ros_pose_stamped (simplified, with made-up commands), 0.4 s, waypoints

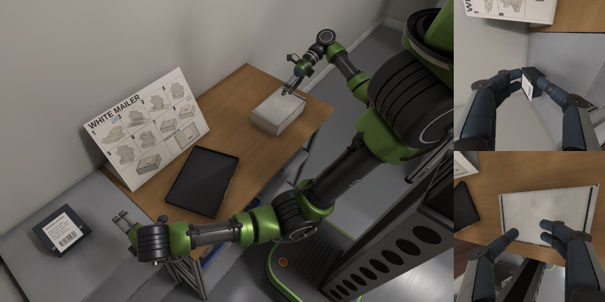R 512 -203 152, 22 38 -90, 10 -93 -37, 34, tips 0 -26 145, 12 25 147, -12 25 147. L 534 613 149, 91 3 -41, -41 -1 -91, 24, tips 0 21 145, 12 -20 147, -12 -20 147. Base. Camera 92 666 929, 40 -46 -79, -75 -66 1
right_pose: {position: {x: 0.5116, y: -0.2026, z: 0.1515}, orientation: {x: -0.974, y: -0.026, z: -0.119, w: 0.192}}
right_gripper: {position: 0.0342}
right_thumb: {thumb_x: 0.0000, thumb_y: -0.0262, thumb_z: 0.1454}
right_index: {index_x: 0.0115, index_y: 0.0249, index_z: 0.1468}
right_middle: {middle_x: -0.0115, middle_y: 0.0253, middle_z: 0.1466}
left_pose: {position: {x: 0.5337, y: 0.6126, z: 0.1493}, orientation: {x: -0.600, y: 0.587, z: -0.377, w: 0.391}}
left_gripper: {position: 0.0238}
left_thumb: {thumb_x: 0.0000, thumb_y: 0.0210, thumb_z: 0.1453}
left_index: {index_x: 0.0115, index_y: -0.0198, index_z: 0.1468}
left_middle: {middle_x: -0.0115, middle_y: -0.0200, middle_z: 0.1467}
base: {forward: 0.0000, left: 0.0000, turn_left: 0.000}

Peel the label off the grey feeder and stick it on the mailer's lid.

right_pose: {position: {x: 0.5116, y: -0.2009, z: 0.1519}, orientation: {x: -0.974, y: -0.026, z: -0.119, w: 0.192}}
right_gripper: {position: 0.0346}
right_thumb: {thumb_x: 0.0000, thumb_y: -0.0264, thumb_z: 0.1455}
right_index: {index_x: 0.0115, index_y: 0.0253, index_z: 0.1469}
right_middle: {middle_x: -0.0115, middle_y: 0.0252, middle_z: 0.1467}
left_pose: {position: {x: 0.5337, y: 0.6143, z: 0.1484}, orientation: {x: -0.600, y: 0.587, z: -0.377, w: 0.391}}
left_gripper: {position: 0.0239}
left_thumb: {thumb_x: 0.0000, thumb_y: 0.0208, thumb_z: 0.1452}
left_index: {index_x: 0.0115, index_y: -0.0192, index_z: 0.1462}
left_middle: {middle_x: -0.0115, middle_y: -0.0200, middle_z: 0.1465}
base: {forward: 0.0000, left: 0.0927, turn_left: 0.000}
